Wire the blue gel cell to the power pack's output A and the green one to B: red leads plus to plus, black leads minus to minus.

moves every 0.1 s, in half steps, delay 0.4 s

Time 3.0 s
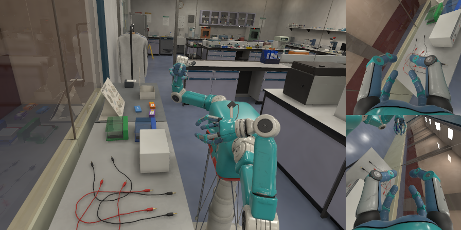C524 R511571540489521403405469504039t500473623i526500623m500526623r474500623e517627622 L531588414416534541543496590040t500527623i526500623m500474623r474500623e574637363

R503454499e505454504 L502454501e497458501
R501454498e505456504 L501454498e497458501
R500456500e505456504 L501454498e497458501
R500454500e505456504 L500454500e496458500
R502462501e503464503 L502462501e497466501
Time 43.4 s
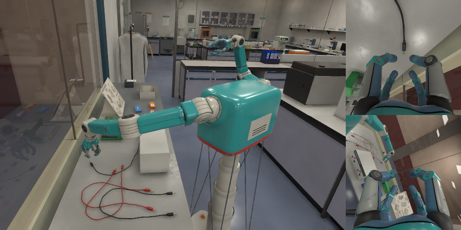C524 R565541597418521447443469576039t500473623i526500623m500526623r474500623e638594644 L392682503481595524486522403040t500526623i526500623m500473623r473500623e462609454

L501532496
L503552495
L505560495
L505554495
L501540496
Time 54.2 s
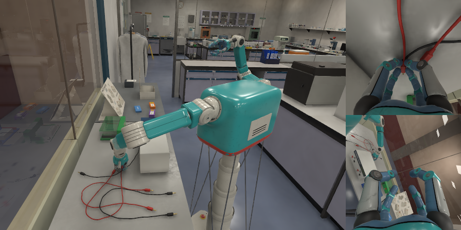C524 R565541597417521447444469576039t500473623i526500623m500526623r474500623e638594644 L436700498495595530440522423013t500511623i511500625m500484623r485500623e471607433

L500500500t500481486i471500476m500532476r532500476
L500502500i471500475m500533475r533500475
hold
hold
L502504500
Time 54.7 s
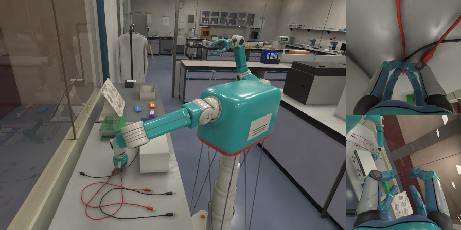C524 R565541598417521447444469576039t500473623i526500623m500526623r474500623e638594644 L436700498495595531440522423007t500506621i508500622m500486623r487500623e471607433

hold
hold
hold
hold
hold
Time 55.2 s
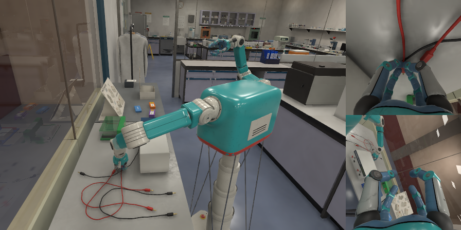C524 R565541597417521447444469576039t500473623i526500623m500526623r474500623e638594644 L436700498495595531440522423007t500506621i508500622m500486623r487500623e471607433

hold
L500494500
L502482500
L500468500t500483488i473500479m500530479r530500478
L502462498t500487491i478500484m500525484r525500484
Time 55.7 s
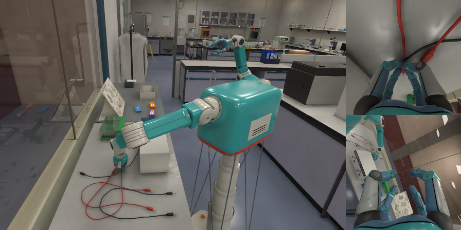C524 R565541597417521447444469576039t500473623i526500623m500526623r474500623e638594644 L436700498495595531440522423007t500506621i508500622m500486623r487500623e471607433

L500462498
L500468500
L500480500
hold
hold
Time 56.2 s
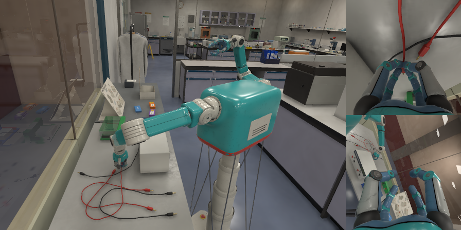C524 R565541598417521447443469576039t500473623i526500623m500526623r474500623e638594644 L436694498495595530440522423007t500507621i508500622m500486623r487500623e471603432

hold
L500474502500498500500
L498450509500490500500
L494438530500474500500
L489438549500456500500
L486446562500444500500
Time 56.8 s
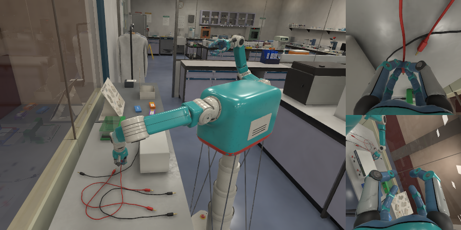C524 R565541598418521447443469576039t500473623i526500623m500526623r474500623e638594644 L436691498495595530440522423007t500507621i508500622m500486623r487500623e471600431

L487458568500438500500
L489470559500440500500e479524539
L493476546500446500500
L497484527500458500500
L500492512500470500500
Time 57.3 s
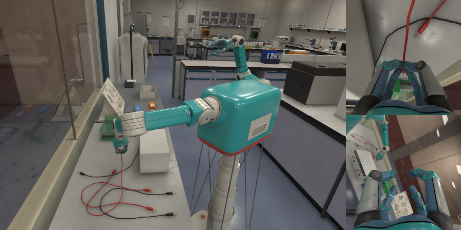C524 R565541598417521447444469576039t500473623i526500623m500526623r474500623e638594644 L434677508486595528466522408007t500507621i508500622m500486623r487500623e469595434

L501494504500484502500
hold
hold
hold
B504500496
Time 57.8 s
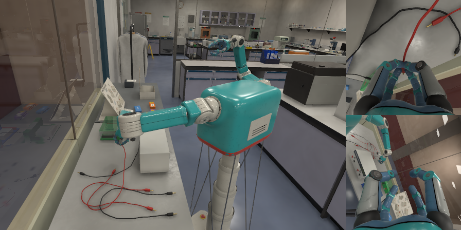C524 R565541598417521447443469576039t500473623i526500623m500526623r474500623e638594644 L432672519475595519509522403007t500507621i508500622m500486623r487500623e465601442

B514500483
B527499464
L498502509500500498500 B539498448
R498500511 L498500511 B547498438
R501498502 B549498434
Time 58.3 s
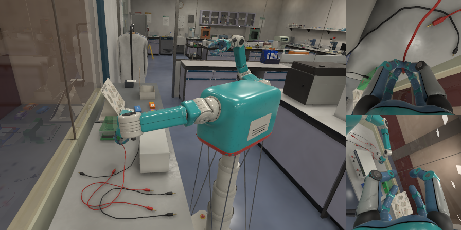C524 R565540598417521448444468577039t500473623i526500623m500526623r474500623e637594644 L431671520474595519510522403007t500507621i508500622m500486623r487500623e465601443

B547496440
B541494455
B530493477
L502496495 B515491503
R499496487 L499496487
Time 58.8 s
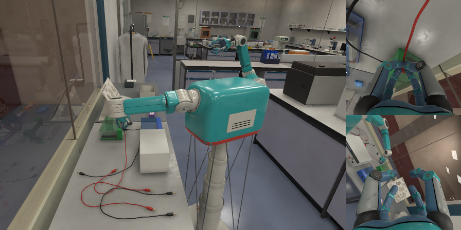C524 R569541622408521467461469587039t500473623i526500623m500526623r474500623e649594651 L422672574480595524490522403007t500507621i508500622m500486623r487500623e440601486

hold
hold
hold
hold
hold
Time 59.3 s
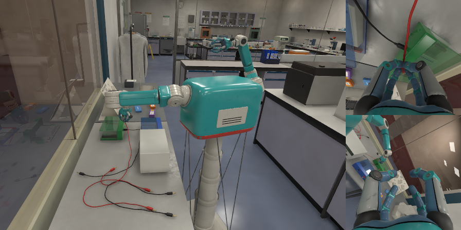C524 R570541631406521473468468589039t500473623i526500623m500526623r474500623e654594655 L420672595481595525482522404007t500507621i508500622m500486623r487500623e430601512

hold
hold
L501498502
L500498500 B500500500
hold
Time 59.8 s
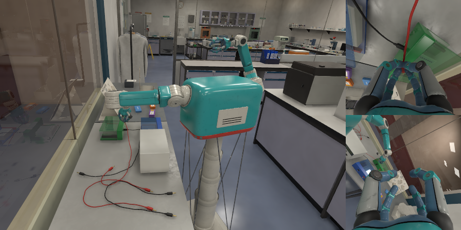C524 R570541632406521473468469589039t500473623i526500623m500526623r474500623e653594656 L420672594481595525483522404007t500507621i508500622m500486623r487500623e430601512

L500496504500490500500
L501494511500478500500
L507488521500466500500
L510484533501454502500
L519480544501444502500
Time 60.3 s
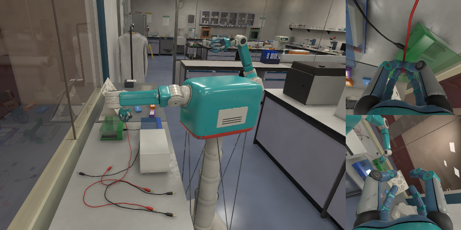C524 R569541633406521473468469589039t500473623i526500623m500526623r474500623e653594656 L420672595481595525484522404007t500507621i508500622m500486623r487500623e430601512

L528476549498440501500
L532474549498438501500
L536476547500438500500
L535478541501442502500
L533480533501448502500
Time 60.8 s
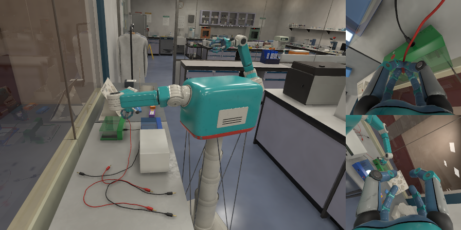C524 R570541632406521473468469589039t500473623i526500623m500526623r474500623e653594656 L422669602473595518518523404007t500507621i508500622m500486623r487500623e430607521

L525486521500458500500
L517490511500470500500
L509494504500484500500
L504496498500494500500
hold
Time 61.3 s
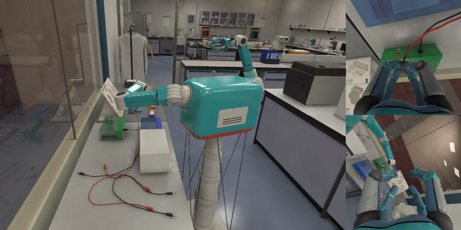C524 R570541632406521473468469589039t500473623i526500623m500526623r474500623e653594655 L431663614468595500568523430007t500507621i508500622m500486623r487500623e434614542

L499498498
hold
hold
L499512503
L495528507
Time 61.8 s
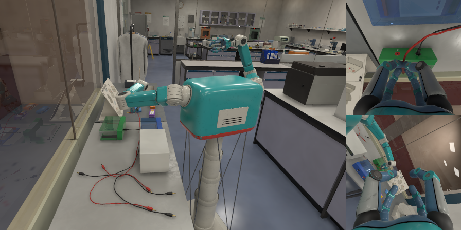C524 R570541632406521473468469589039t500473623i526500623m500526623r474500623e653594656 L433663615468595496575523438007t500507621i508500622m500486623r487500623e436615547

L496548513501502502500
L499564519
L499570521499500503500
L500568518
L499558512501502502500
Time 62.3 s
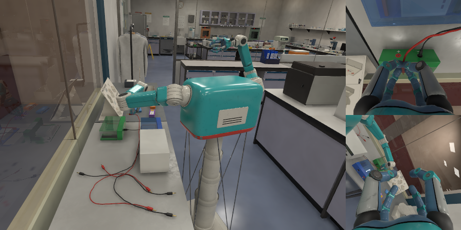C524 R570541632406521473468469589039t500473623i526500623m500526623r474500623e653594656 L432667616468595496575523438007t500507621i508500622m500486623r487500623e436617547

L497544506e510514506
L496530502
L496518500
L499510498
hold
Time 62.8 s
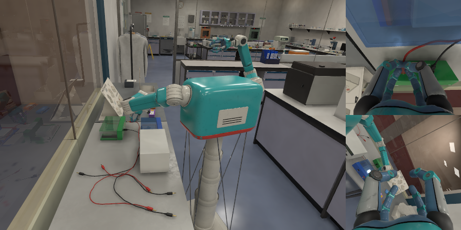C524 R570541632406521473468469589039t500473623i526500623m500526623r474500623e653594656 L431685621466594496574524437007t500507621i508500622m500486623r487500623e441625552

hold
hold
hold
L495496498
L491496496501500502500
L488496495
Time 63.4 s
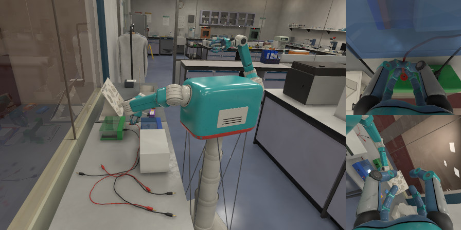C524 R570541632406521473468469589039t500473623i526500623m500526623r474500623e653594655 L431690621466594496574524437007t500507621i508500622m500486623r487500623e442627552

L488496495
L489496497
L489496497
L490496498
L492498497
L492498497
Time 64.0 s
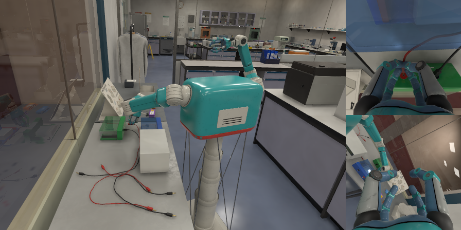C524 R570541632406521473468469589039t500473623i526500623m500526623r474500623e653594656 L428689620465594496574525437007t500507621i508500622m500486623r487500623e442626552

L489496497t500484489i475500481m500527481r528500480
Lt500482487i472500478m500530478r530500477
Lt500480485i470500474m500532474r533500474
hold
hold
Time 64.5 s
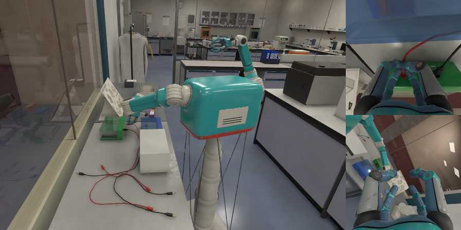C524 R570541632406521473468469589039t500473623i526500623m500526623r474500623e653594656 L426690620466594496574524437007t500507621i508500622m500486623r487500623e442626551

L488496499i470500475
L478496498
L471496497
L470496495
L473496496
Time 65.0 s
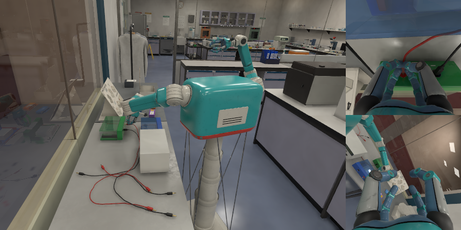C524 R570541632406521473468469589039t500473623i526500623m500526623r474500623e653594656 L425690620466594496574524437007t500507621i508500622m500486623r487500623e441626551

L478496496
L484496495
hold
L488496495
L494496497
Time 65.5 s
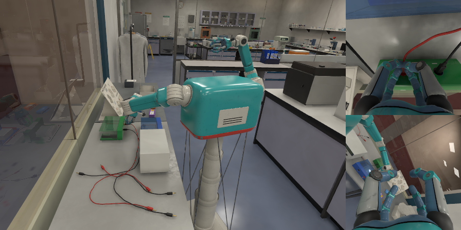C524 R570541632406520473468469589039t500473623i526500623m500526623r474500623e653594655 L422690620467594496574524437007t500507621i508500622m500486623r487500623e441625551

L496496497
L501496497500500500500
L504496498
hold
Lt500485490i476500482m500526482r527500482
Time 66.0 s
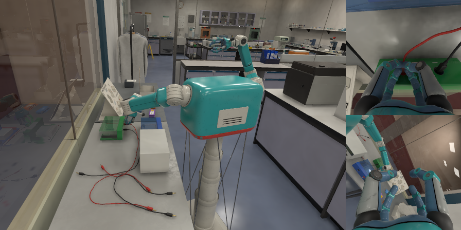C524 R570541632406521473468469589039t500473623i526500623m500526623r474500623e653594655 L421690620466594496574524437007t500507621i508500622m500486623r487500623e441625551

hold
Lt500483488i474500479m500529479r529500479
Li473500478m500530478r530500477
Lt500491492i482500486m500521485r521500485
L502496499t500507499i502500497m500503496r503500496
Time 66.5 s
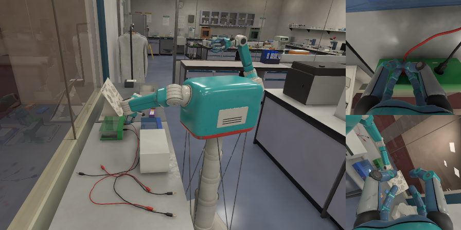C524 R570541632406521473468469589039t500473623i526500623m500526623r474500623e653594656 L421690620466594496574524437007t500507621i508500622m500486623r487500623e441625551

Lt500517502i517500501m500489500r488500500
L504492500t500519503i520500502m500486501r486500501
L506490499t500517502i518500502m500485501r485500501
L506488499t500507501i509500501m500493501r493500501
L509482500i502500500m500498500r498500500
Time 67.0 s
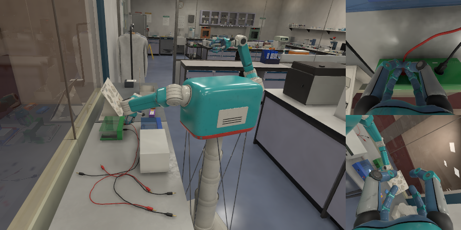C524 R570541632406521473468469589039t500473623i526500623m500526623r474500623e653594656 L421690620466594496574524437008t500508620i508500621m500486623r486500623e441625551

L511472499t500499500
L504456491501506502500
L496446479500512500500
L475450457500524500500
L453458436499536498500e462454418
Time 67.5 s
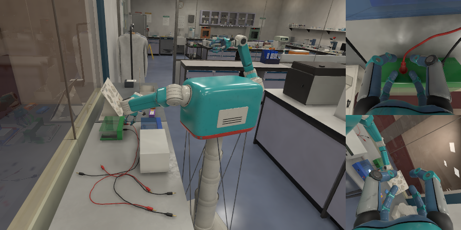C524 R570541632406521473468469589039t500473623i526500623m500526623r474500623e653594655 L423687620466594496574524437041t500528623i527500623m500473623r473500623e441625551

L439470421499542498500
L434480417501542497500
L431486416501542497500
L433488415500544500500
L440490421500544500500
